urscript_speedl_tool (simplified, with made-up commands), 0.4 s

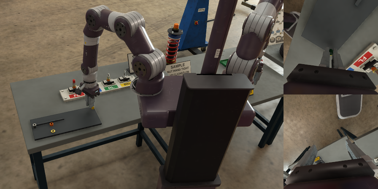R 606 784 1207, 0 100 0, -99 0 -12, 94. L -180 957 1148, 0 100 0, -77 0 64, 13. Base. Camera 1013, 6 60 80, 100 -9 0

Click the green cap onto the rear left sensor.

right: speedl(in_tool([-0.001, -0.001, 0.001, 0.00, 0.00, 0.00]), a=5)
right: rq_move(0)
left: speedl(in_tool([-0.210, 0.087, -0.055, 0.00, -0.01, -0.61]), a=5)
left: rq_move(254)
set_base([0.000, 0.000, 0.000])
